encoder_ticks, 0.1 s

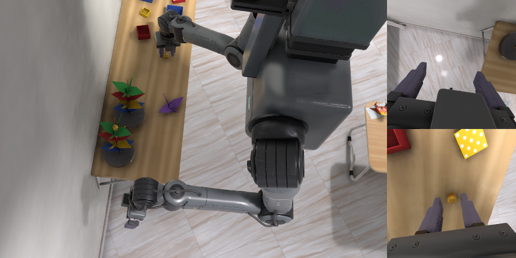R joints 1 -1 38 68 3 -68 -147, 323 -459 839, 0 0 -100, -96 -27 0, 36. L joints -19 -1 1 116 1 -85 -2, 364 250 1029, 21 0 -98, 0 -100 0, 94. Torso joints 706. Base. Camera 284 612 2484, -5 -41 -91, -99 -8 10
2057,2033,2486,2827,2087,1270,375,36,1832,2040,2057,3372,2062,1075,2022,94,706,0,0,2048

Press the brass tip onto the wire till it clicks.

2068,2044,2480,2777,2090,1307,385,0,1832,2040,2057,3372,2062,1075,2022,94,706,0,0,2048
